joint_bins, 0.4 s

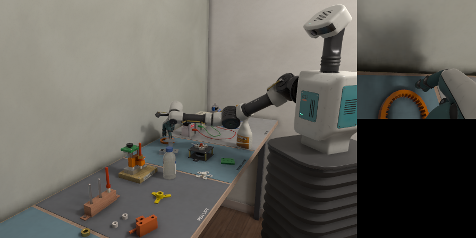R joints 34 44 51 3 -75 63, 433 -713 32, 0 0 -100, 8 -100 0, 96, tips 15 -12 123, 23 102 125, 7 106 126, -10 41 66, -21 39 60. Torso joints 402. Base. Camera 850 784 567, -30 -92 -26, -95 31 -1

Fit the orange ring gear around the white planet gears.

127 126 122 126 135 132 255 128 128 128 128 128 128 128 128 128 128 128 128 128 128 128 128 128 128 128
